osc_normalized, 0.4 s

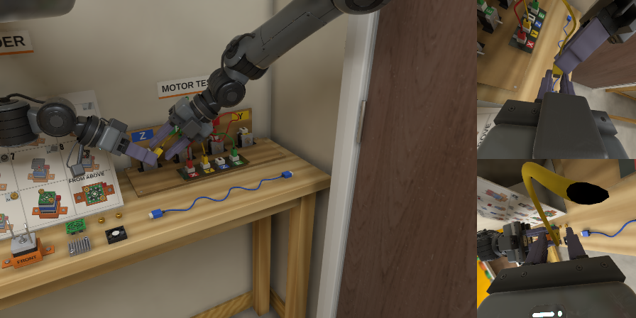R 269 -150 153, -18 73 -66, 28 -60 -75, 38. L 249 -124 135, 41 -68 -61, -70 -66 26, 19. Base. Camera -428 -457 479, 88 16 -44, 16 -99 -2

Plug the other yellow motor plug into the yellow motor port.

[0.001, 0.011, -0.006, -0.011, -0.007, 0.000, 1.00, 0.000, 0.000, 0.000, 0.000, 0.000, 0.000, 1.00, 0.000, 0.000, 0.000]
